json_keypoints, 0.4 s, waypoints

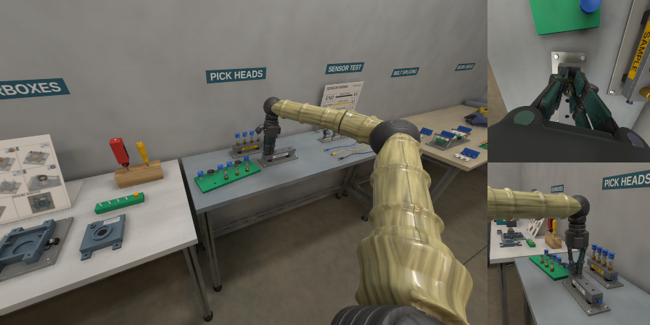R 806 -588 942, 1 0 -100, 94 -35 1, 14. Camera 128 -46 1424, 72 -41 -55, -50 -87 0
{"arm": {"points": [805.3, -588.3, 1062.3, 790.4, -582.3, 942.2, 822.3, -594.4, 942.5]}}

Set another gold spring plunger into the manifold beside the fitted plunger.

{"arm": {"points": [805.5, -588.5, 1062.7, 785.9, -580.3, 942.5, 827.2, -596.4, 942.8]}}
